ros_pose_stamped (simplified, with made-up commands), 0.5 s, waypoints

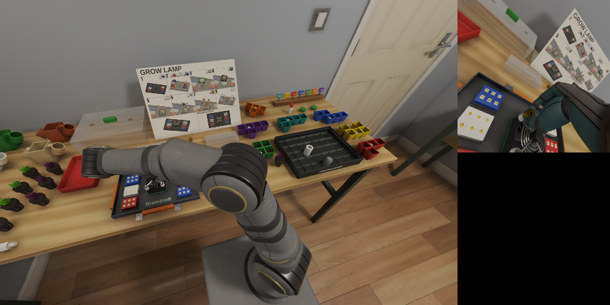R 421 324 71, 0 0 -100, 94 -33 0, 3, tips 11 29 104, 14 51 105, 6 38 53. Base. Camera 16 138 548, 65 -18 -74, -26 -96 0
pose: {position: {x: 0.4207, y: 0.3242, z: 0.0706}, orientation: {x: -0.816, y: -0.578, z: 0.000, w: 0.001}}
gripper: {position: 0.0033}
thumb: {thumb_x: 0.0109, thumb_y: 0.0287, thumb_z: 0.1043}
index: {index_x: 0.0135, index_y: 0.0515, index_z: 0.1054}
middle: {middle_x: 0.0057, middle_y: 0.0377, middle_z: 0.0529}
base: {forward: 0.0000, left: 0.0000, turn_left: 0.000}

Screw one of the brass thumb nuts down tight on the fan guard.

pose: {position: {x: 0.4213, y: 0.3250, z: 0.0722}, orientation: {x: -0.818, y: -0.576, z: 0.000, w: 0.001}}
gripper: {position: 0.0125}
thumb: {thumb_x: 0.0119, thumb_y: 0.0199, thumb_z: 0.1046}
index: {index_x: 0.0132, index_y: 0.0588, index_z: 0.1057}
middle: {middle_x: 0.0057, middle_y: 0.0377, middle_z: 0.0539}
base: {forward: 0.0000, left: 0.0002, turn_left: 0.000}
